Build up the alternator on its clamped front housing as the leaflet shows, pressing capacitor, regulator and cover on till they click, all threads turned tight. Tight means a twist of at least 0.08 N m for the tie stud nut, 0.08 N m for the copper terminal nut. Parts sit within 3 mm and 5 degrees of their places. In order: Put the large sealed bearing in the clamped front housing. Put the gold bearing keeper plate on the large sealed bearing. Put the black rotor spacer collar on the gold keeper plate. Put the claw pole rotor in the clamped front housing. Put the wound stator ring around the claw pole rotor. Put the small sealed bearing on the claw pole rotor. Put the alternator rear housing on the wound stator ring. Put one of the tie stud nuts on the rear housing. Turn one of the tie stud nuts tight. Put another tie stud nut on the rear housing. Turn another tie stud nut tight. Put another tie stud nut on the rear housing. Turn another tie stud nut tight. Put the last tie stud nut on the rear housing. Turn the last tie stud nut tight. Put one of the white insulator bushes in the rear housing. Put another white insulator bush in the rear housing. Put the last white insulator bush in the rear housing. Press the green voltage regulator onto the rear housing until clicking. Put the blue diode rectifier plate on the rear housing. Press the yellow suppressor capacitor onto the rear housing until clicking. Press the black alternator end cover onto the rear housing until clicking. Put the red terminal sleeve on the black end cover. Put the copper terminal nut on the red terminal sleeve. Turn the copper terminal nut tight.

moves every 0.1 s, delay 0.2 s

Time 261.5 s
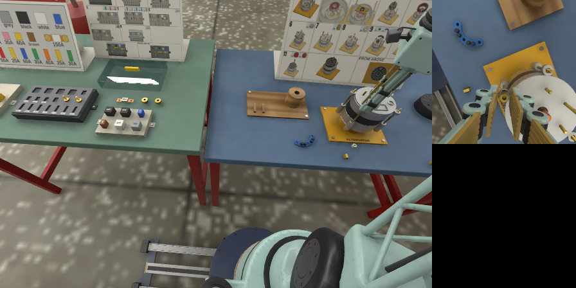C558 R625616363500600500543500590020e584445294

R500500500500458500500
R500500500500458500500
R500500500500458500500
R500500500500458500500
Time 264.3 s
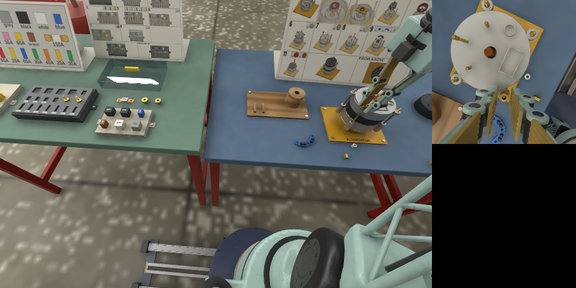C558 R625616363500600500522500402020e584445294

hold
hold
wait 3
R500500500500517500500
R500500500500534500500
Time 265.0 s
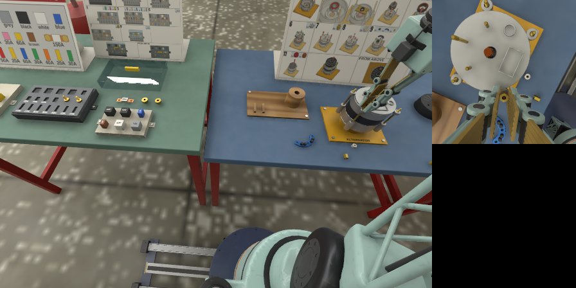C558 R625617363500600500522500402012e584445294

R500500500500542500500
R500500500500542500500
R500500500500542500500
R500500500500542500500
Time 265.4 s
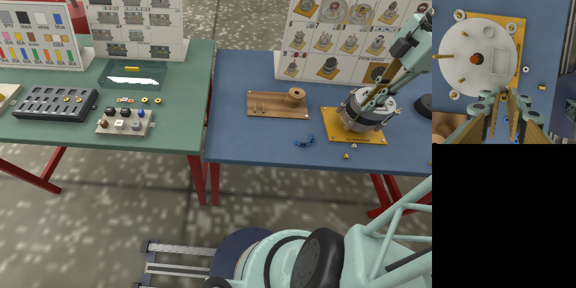C558 R625617363500600500475500403012e584445294

R500500500500542500500
R500500500500543500500
R500500500500543500500
R500500500500542500500
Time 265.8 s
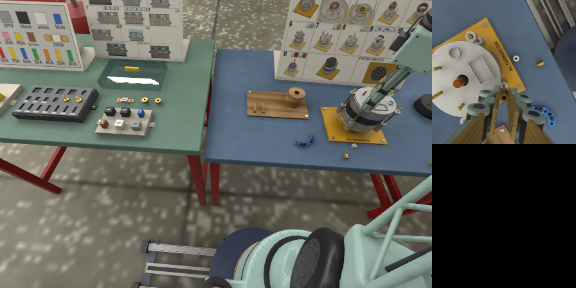C558 R625617363500600500423500436012e584445294

R500499500500542500500
R500499500500542500500
R500499500500542500500
R500499500500542500500
